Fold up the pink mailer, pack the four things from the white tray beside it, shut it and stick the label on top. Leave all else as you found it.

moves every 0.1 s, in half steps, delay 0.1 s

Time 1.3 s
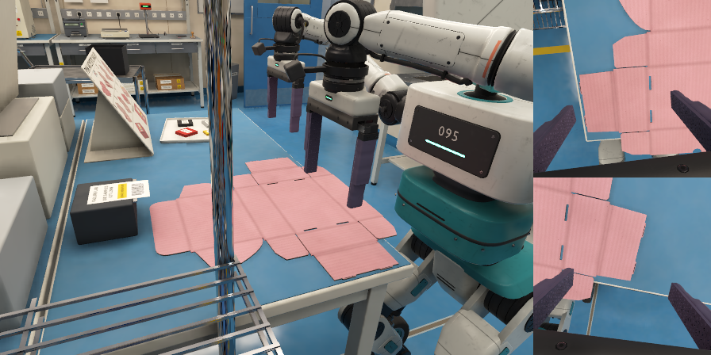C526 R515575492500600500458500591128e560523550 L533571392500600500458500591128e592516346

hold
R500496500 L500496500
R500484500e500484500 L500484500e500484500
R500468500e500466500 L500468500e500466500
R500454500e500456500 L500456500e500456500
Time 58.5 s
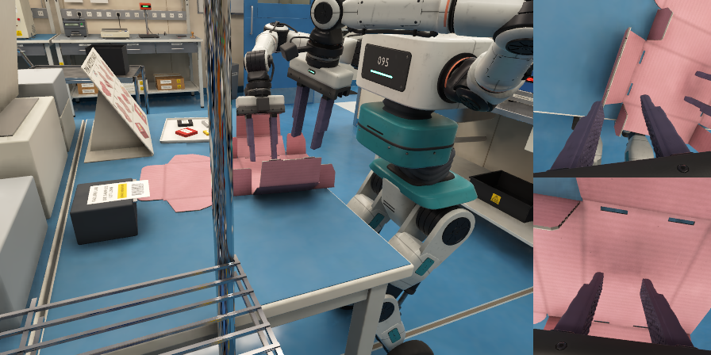C526 R502598479510593464597499524050e509525576 L527567438492598516430483569050e594498385

R468504487 L529500531496440489500e499468522
R471504486 L528500531498440490500e499468522
R468504487 L529502531498440490500e497468525
R470506488502500501500 L529504531498440490500e497466530
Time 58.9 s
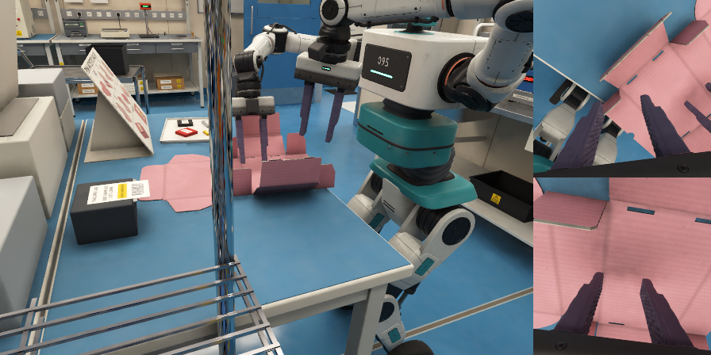C526 R495598476510593465597499524050e509526571 L533567445493599510405491530050e594491390

R474504490 L529508531498442490500
R478502490 L527526528498448490500
R482502491501500503500 L522548524497456492500
R486504493 L511562514500474496500
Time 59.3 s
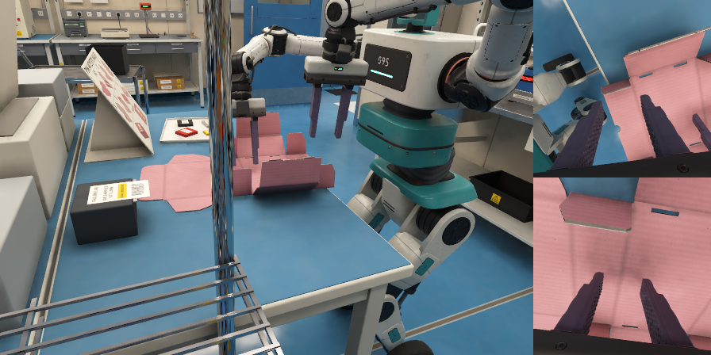C526 R489599473510594466597499525050e508528567 L540570452497600506401498487050e593485396

R489502495 L503564504e478510505
R493502497 L500542500
R498500499
hold
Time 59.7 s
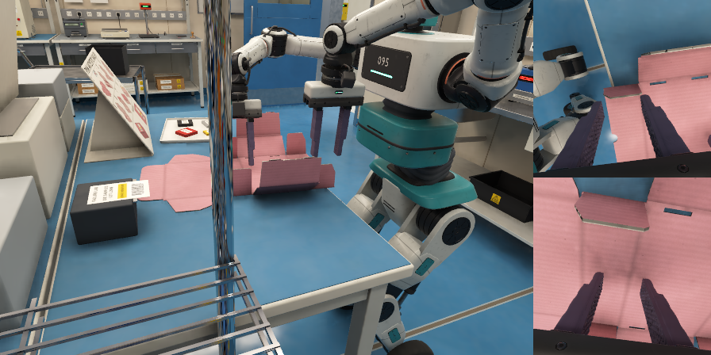C526 R487600472509594467597500525050e508528565 L541582453499600505403500476050e588486398

hold
R499514502500500500540 L500522500500500500528
R497526501 L498546499
R498532499 L497558501
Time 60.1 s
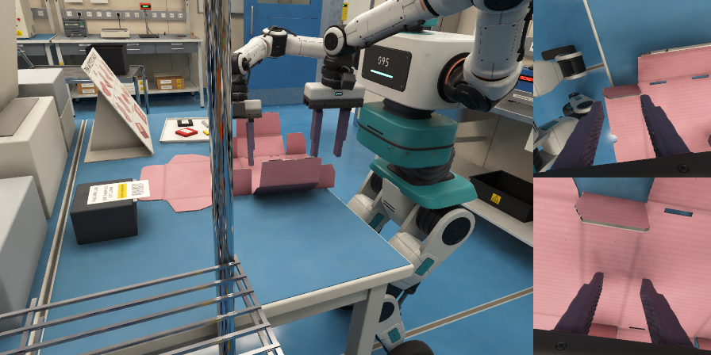C526 R487601472509594466597500525050e508529565 L541583453499600505403500476050e587486398

R501528498 L496554500e471534491
R501528503 L488532497e479534488
R507534503 L477508492
L468490492
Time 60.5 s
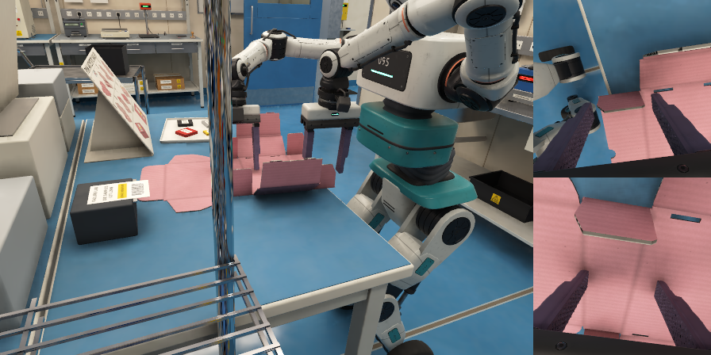C526 R486603472508593465597500524089e508530565 L540594453499600505403500476078e581492397

L462480491
L449474487
L437474484
L429486482
